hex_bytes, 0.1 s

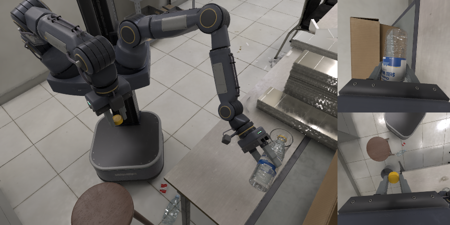R -185 531 457, 0 100 0, 75 0 66, 30. L 289 719 393, 50 37 -78, -23 93 29, 56. Camera 824, -5 75 66, 100 6 0

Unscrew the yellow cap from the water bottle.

800800800800800800FFF7FD7FD7FA7F58067EF87A
